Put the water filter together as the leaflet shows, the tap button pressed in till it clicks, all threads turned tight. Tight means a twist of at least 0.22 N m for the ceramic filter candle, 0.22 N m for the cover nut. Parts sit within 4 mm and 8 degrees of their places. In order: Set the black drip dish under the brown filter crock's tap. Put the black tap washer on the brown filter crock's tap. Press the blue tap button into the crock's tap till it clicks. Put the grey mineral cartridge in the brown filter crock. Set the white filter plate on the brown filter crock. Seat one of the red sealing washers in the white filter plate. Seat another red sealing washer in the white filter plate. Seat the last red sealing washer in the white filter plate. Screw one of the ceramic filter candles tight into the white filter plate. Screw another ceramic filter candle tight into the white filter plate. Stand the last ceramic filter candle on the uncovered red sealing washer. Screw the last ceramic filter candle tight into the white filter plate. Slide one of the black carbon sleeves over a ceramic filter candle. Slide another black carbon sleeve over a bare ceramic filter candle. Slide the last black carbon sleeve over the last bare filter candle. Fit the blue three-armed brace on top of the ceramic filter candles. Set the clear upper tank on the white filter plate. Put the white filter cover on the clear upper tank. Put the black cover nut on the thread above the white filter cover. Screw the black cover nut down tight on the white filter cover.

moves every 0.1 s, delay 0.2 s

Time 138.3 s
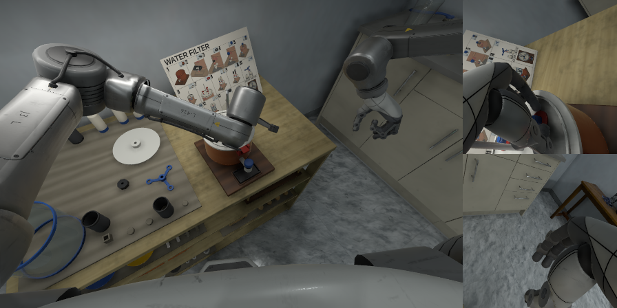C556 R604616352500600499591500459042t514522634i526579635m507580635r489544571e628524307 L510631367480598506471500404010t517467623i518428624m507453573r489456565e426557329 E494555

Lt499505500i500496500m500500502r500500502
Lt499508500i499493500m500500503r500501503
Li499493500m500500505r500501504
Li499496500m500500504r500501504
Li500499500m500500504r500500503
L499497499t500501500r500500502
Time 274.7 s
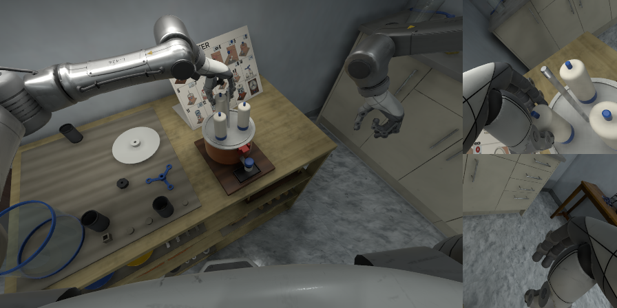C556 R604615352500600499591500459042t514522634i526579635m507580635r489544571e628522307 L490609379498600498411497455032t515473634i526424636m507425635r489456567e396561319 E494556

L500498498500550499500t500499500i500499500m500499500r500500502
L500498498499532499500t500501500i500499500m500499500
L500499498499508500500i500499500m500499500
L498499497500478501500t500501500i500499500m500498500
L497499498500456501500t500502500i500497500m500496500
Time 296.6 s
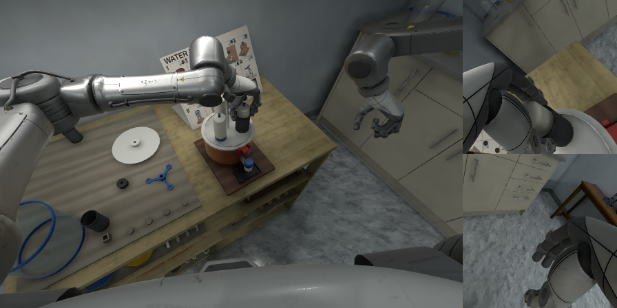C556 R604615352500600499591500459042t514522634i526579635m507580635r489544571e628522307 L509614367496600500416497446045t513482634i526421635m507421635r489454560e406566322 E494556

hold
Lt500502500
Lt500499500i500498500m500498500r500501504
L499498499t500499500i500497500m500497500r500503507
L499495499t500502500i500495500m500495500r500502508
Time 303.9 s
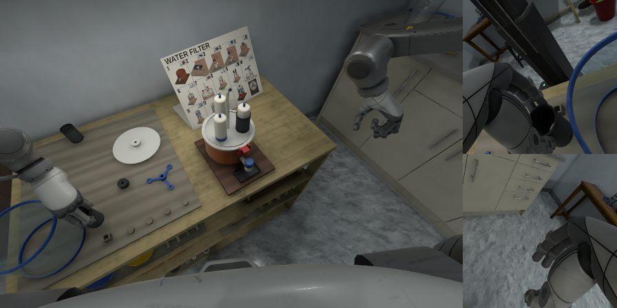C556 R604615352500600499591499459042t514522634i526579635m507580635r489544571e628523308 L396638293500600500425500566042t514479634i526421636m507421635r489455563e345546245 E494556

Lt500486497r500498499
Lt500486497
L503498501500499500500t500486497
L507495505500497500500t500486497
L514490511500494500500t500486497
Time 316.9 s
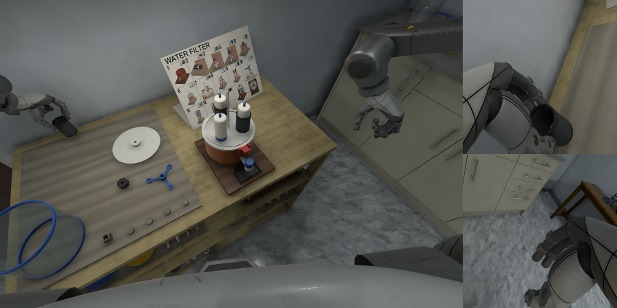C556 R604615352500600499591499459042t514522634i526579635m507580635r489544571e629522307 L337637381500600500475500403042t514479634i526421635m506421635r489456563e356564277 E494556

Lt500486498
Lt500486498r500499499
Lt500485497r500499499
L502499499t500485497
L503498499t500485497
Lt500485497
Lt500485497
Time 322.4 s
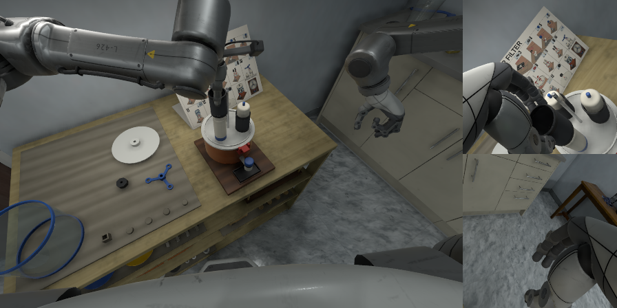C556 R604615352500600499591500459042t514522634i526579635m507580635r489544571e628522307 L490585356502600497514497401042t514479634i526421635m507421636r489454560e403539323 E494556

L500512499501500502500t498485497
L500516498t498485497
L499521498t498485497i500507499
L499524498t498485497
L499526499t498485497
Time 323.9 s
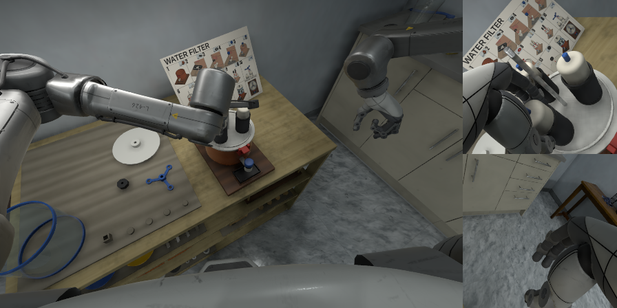C556 R604616352500600499591500459042t514522634i526579635m507580635r489544571e628523307 L490615356499600498515498401042t514479634i527421635m507421635r489454560e405558323 E494556

Lt498488497i499506499m500506498
Lt499495499i499502500m500503499
Lt500501500i500499500m500499500
hold
Li500499500m500499500
Lt500501500i500499500m500499500
Lt500502500i500498500m500498500
Lt499503500i500497500m500497500
Li500497500m500497500r500501501
L499499499t500501500r500502505
Li499499500r500502508
L499496499t500503500i499496500m499497500r500502508
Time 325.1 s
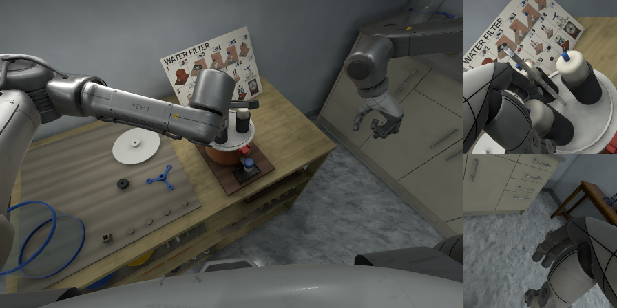C556 R604616352500600499591500459042t514522634i526579635m507580635r489544571e628523307 L490615356499600498514498401051t513484634i527417635m507416636r489454561e405558323 E494555

L499491499r500501506
L499482499
L499474499m500499500r500500502
L498467499500501500500
L497464499500502500500t500498500i500501500m500501500e496475500
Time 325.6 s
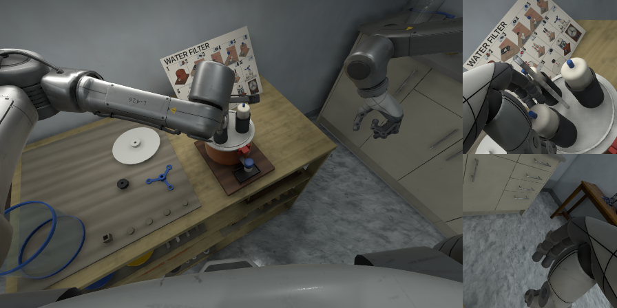C556 R604616352500600499591500459042t514522634i526579635m507580635r489544571e628523307 L490609356499600498514498401057t513486634i526413635m506413636r489457570e405556323 E494555

L493468500500507500500t501495500i500505500m500505500
L488475501500513500500t501495500
L481487502500519500500t501495500i500505500m500505500
L476500503500524500500t501496500i500505500m500505500
L473511503500527499500t501496500i500505500m500505500
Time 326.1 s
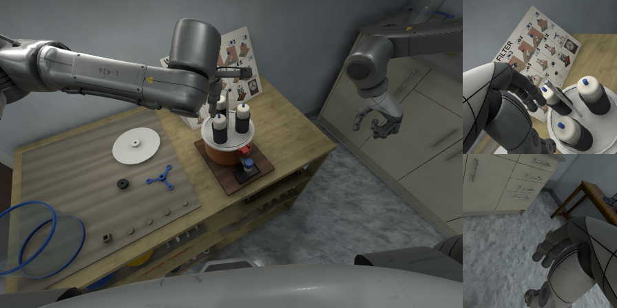C556 R604616352500600499591500459042t514522634i526579635m507580635r489544571e628523307 L487594357498600499500499400049t513482634i526417635m507417636r489457571e399545322 E494556

L472519503500529499500t501496500
L473523502500529499500
L474525501500529499500t500501500e469504474
L474526499500529499500t500499500
L474527497500528499500
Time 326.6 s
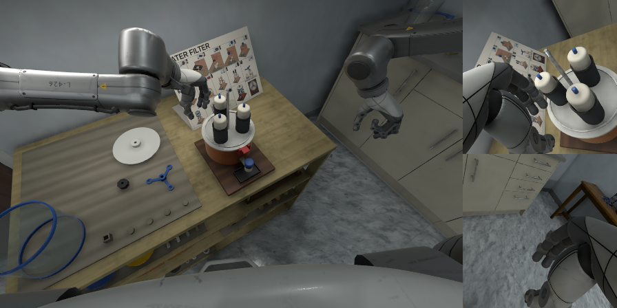C556 R604616352500600499591500459042t514522634i526579635m507580635r489544571e628522307 L473602359498600499449498414038t514477634i526422635m507423635r489457571e379547308 E494555

L475527496500528499500t500499500
L476527494499529499500
L477526492499529499500
L477527490500528499500
L478527488500528500500
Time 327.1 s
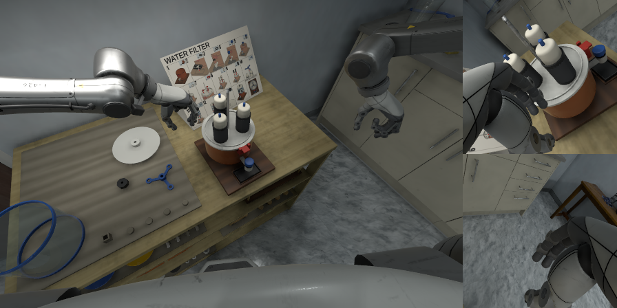C556 R604615352500600499591500459042t514522634i526579635m507580635r489544571e629522307 L460616357498600500412498453038t514476634i526422635m507423635r489457571e368545298 E494556

L479526486499529500500
L481526484499529500500
L482527482499529500500
L482527480499529500500
L483526479498530501500e507518506
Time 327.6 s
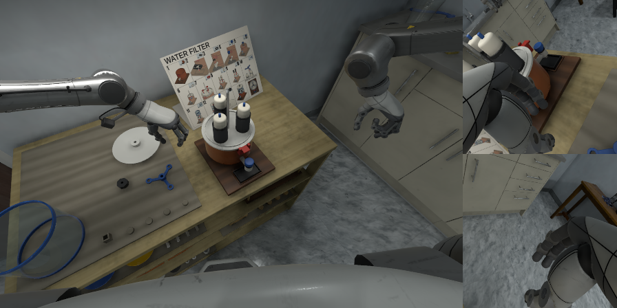C556 R604615352500600499591500459042t514522634i526579635m507580635r489544571e628522307 L449631350500600502400499506038t514476634i526422635m507423635r489457571e366547296 E494555

L483526478498529501500e509516508
L484527478499529501500e509518507
L485526479499526501500e508517506
L487523481499523501500e508514506
L491518486499516501500
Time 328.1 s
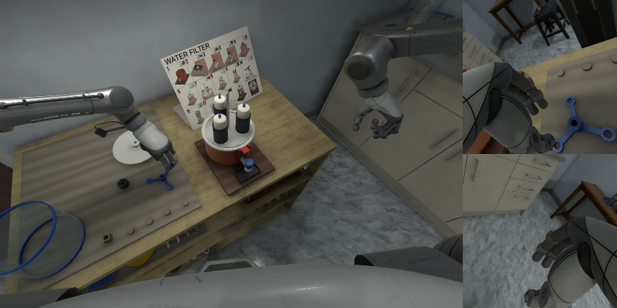C556 R604616352500600499591500459042t514522634i526579635m507580635r489544571e628523307 L440646339500600501418500557038t514476634i526422635m507423635r489457571e368558297 E494555

L495512491499509501500
L498506495499505501500
L499502497
hold
hold
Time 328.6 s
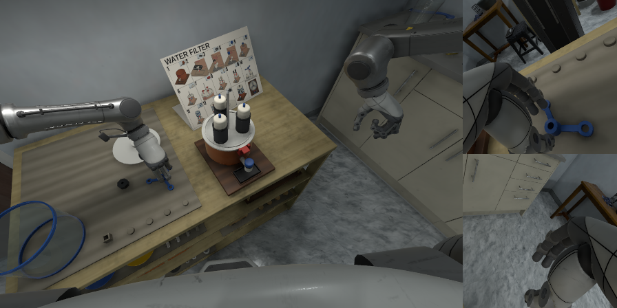C556 R604616352500600499591500459042t514522634i526579635m507580635r489544571e628523307 L437653335500600500432500573038t514476634i526422635m507423635r489457571e371563298 E494556

hold
hold
hold
L501499500
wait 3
L499502499
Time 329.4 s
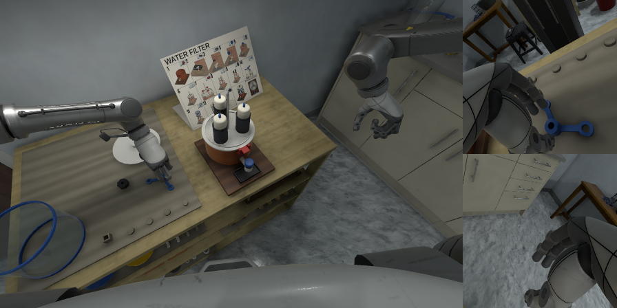C556 R604616352500600499591500459042t514522634i526579635m507580635r489544571e628523307 L437653335500600500432500573038t514476634i526422635m507423635r489457571e371563299 E494555

L499506498
L499510498501499499500
L499513499t500499500i500501500m500502500
L500511499t501496500i500505500m500505500
L500507499m500505500
L499503499t501496500i500505500m500505500
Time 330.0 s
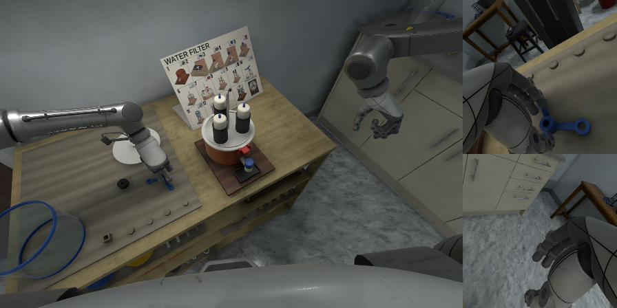C556 R604616352500600499591500459042t514522634i526579635m507580635r489544571e628523307 L436657335500600500431500572037t514476634i526423635m507423635r489457571e371566298 E494555

Lt501496500i500505500m500505500
Li500505500m500505500
Lt501496500i500505500m500505500
Lt501496500i500505500m500505500
Li500505500m500506500
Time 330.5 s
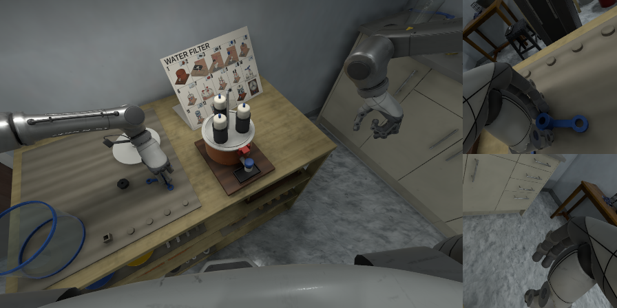C556 R604616352500600499591500459042t514522634i526579635m507580635r489544571e628523307 L436660335500600500431500573023t515470634i526431635m507431636r489457571e372567298 E494555

Lt500501500i500505500m500501499
L500499499t500496499i500502499m500502498
L500496499t501488497i499503498m500504497r500499497
L500491499t502483496i499504498m500506498r500500497
L500485499t501487497m500505499r500500497
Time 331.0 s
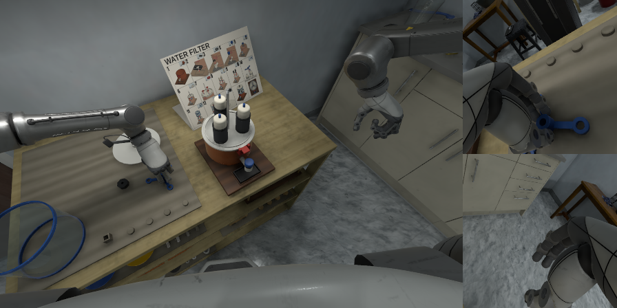C556 R604616352500600499591500459042t514522634i526579635m507580635r489544571e628523307 L436659335500600500431500573018t515470634i526436636m507435635r489457571e372567298 E494556

L500481499t501489497i499506498m500506498r500500497e498488501
L500483499t501489497r500500497e499488502
L500488499t501489497r500500497
Lt501488496r500499497
L499498499t501488496i499507498r500499497
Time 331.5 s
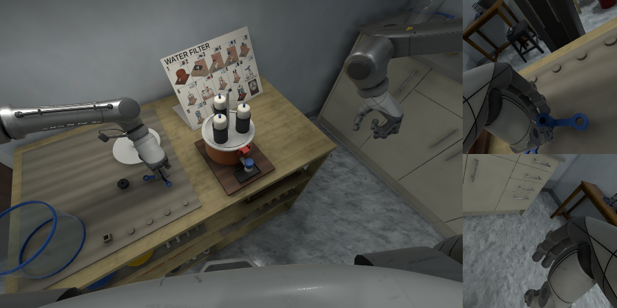C556 R604616352500600499591500459042t514522634i526579635m507580635r489544571e628523307 L437652335500600501431500573016t516467634i526435635m507435635r489456566e370562298 E494555

Lt501487496m499507497r500499497
Lt501487496
L501498499t501486496i498507498r500499498
L504494499500499500500t501486496
L509488499500497500500t501486496r500499499
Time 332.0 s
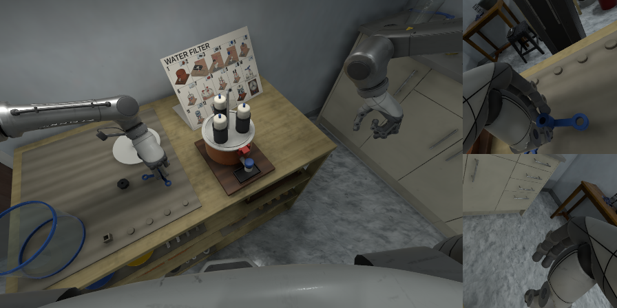C556 R604616352500600499591500459042t514522634i526579635m507580635r489544571e628523307 L436651334500600500431500573016t516467634i526435635m506435635r489455562e370561298 E494555

L518477499500494500500t501486496i499508497
L527467499500492500500t501485496m500507497
L533459499500491499500t501485496
L537454501501489499500t501484495i498508497e506479509
L537452502500488499500t501484495e510475512
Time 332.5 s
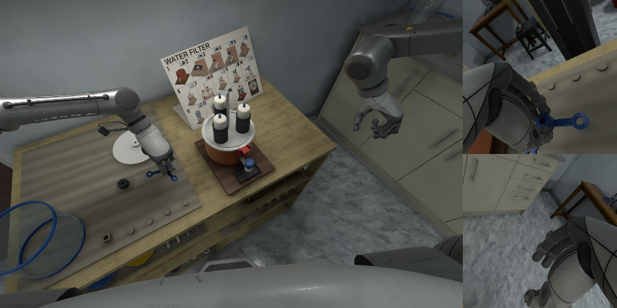C556 R604616352500600499591499459042t514522634i526579635m507580635r489544571e628523307 L444642334500600500425500567015t516467634i526435635m506436635r489454560e370557299 E494555

L537451504500488499500t501484495
L536450507500488499500t501484495
L534451510500488498500t501484495
L533451514500488498500t501485495e516477513
L532451517500488499500t501485495e519473514
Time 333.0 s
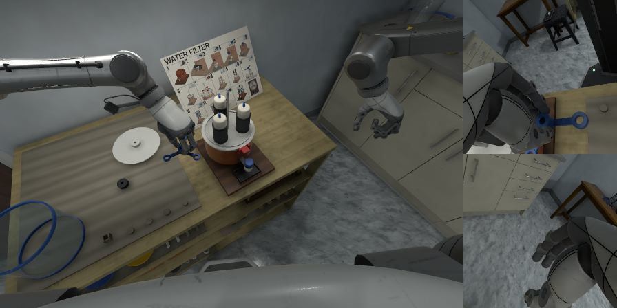C556 R604615352500600499591499459042t514522634i526579635m507580635r489544571e628522307 L465615337500600501413500549015t516467634i525435635m506436635r489454560e374543304 E494556

L531453522501487499500t501485495e521475514
L531456525501487499500t500485495e523478514
L530463531501486499500t500485495e528480516
L529471535501486499500t500485495
L526483535501487499500t500485495
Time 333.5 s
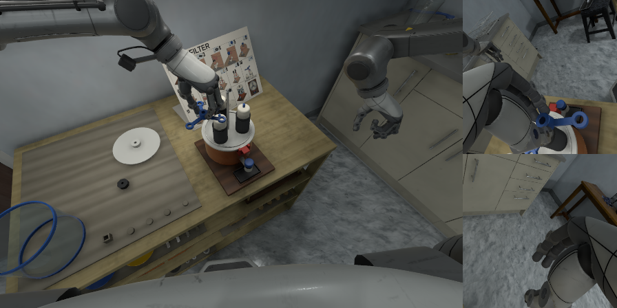C556 R604616352500600499591500459042t514522634i526579635m507580635r489544571e628523307 L483590348501600502404501527015t516466633i525434635m506436635r489454560e385530312 E494555

L521495531501488499500t500485495
L513502521501492499500t500485496
L506504511502496499500t500485496
L501503503502498500500t500485496
L499501499501499500500t500485495
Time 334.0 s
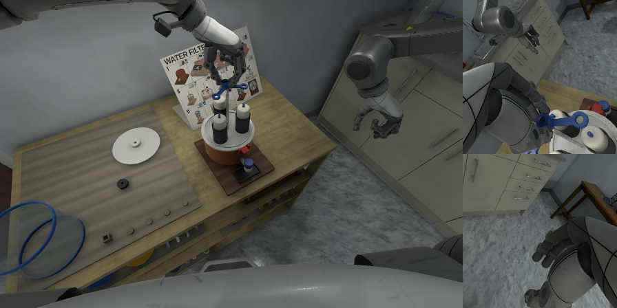C556 R604616352500600499591500459042t514522634i526579635m507580635r489544571e628523307 L496582366502600502400502504015t516466633i525434635m506436635r489454560e398525319 E494555

Lt500484495
Lt500484495
Lt500485495
L498500499500501499500t500485495
L498501499501503499500t500485495
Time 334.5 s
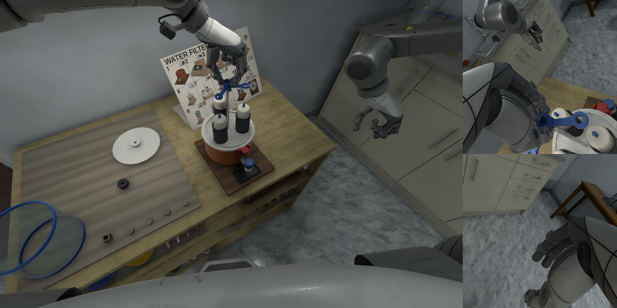C556 R604616352500600499591500459042t514522634i526579635m507580635r489544571e628523307 L497583367502600503400502503015t516466634i525434635m506436635r489454560e399526319 E494556

L498502499501504499500t500485495
L499503498500503499500t499485495
L499503498t499485495
L499504498t499485495
L499509498t499485496
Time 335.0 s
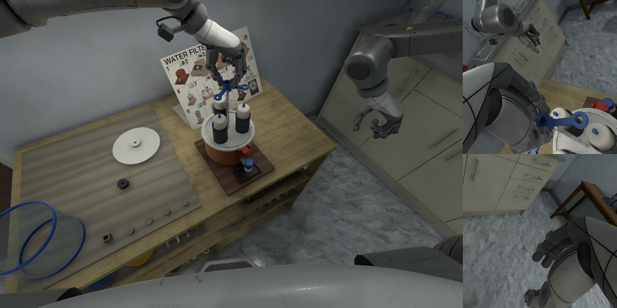C556 R604616352500600499591500459042t514522634i526579635m507580635r489544571e628523307 L497584367503600503400503507015t516466633i525435635m506436635r489454560e398528320 E494556

L499514498t499485496e503508503
L499520499t499485496e503509503
L499523499t499485495
L499521499t499485495
L499518498t499485495
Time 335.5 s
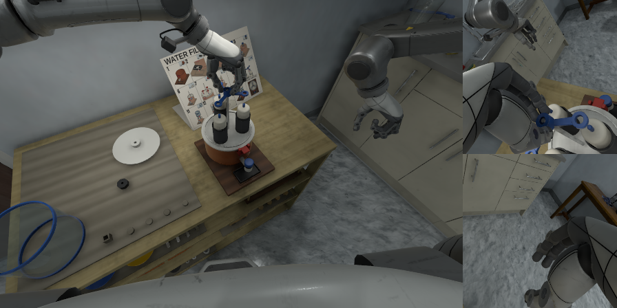C556 R604616352500600499591500459042t514522634i526579635m507580635r489544571e628523307 L496591367503600503400503507015t516467634i525435635m506436635r489454560e399531320 E494556

L499514498t499485495
L499510498t499485495
L499506499t499485496
L499503499t499485496
L498501499t499485496
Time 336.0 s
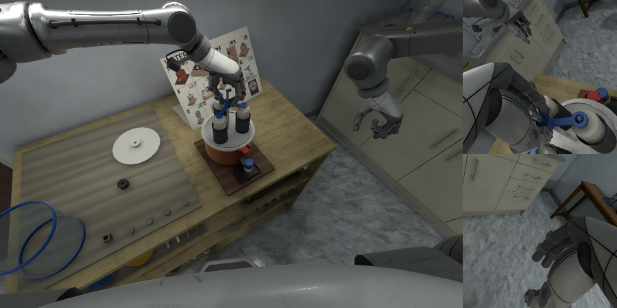C556 R604616352500600499591500459042t514522634i526579635m507580635r489544571e628523307 L497601367503600503400503507015t516466633i525434635m506436635r489454560e399536321 E494555

Lt498485495
Lt498485495
Lt498485495
Lt498485496
Lt498485496
L499500498t498485496
Lt498485495
Lt498485495
Lt498485495
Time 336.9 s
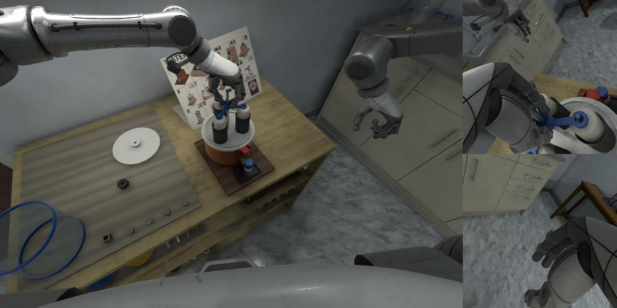C556 R604616352500600499591500459042t514522634i526579635m507580635r489544571e628523307 L496602367503600503400503507015t516466634i525434635m506436635r489454560e398537321 E494555

Lt498485496
Lt498485496
Lt499492498i500504499m500503499
Lt500500499i500500501m500501500
Lt500501500i500499500m500499500
hold
Lt500501500i500499499m500499500
Li500498500m500498500
Lt500503500i500496500m500496500
Li500497500
Lt500501500r500500501
Lt500499500
L499497499t500502500i500497500m500495500r500501503
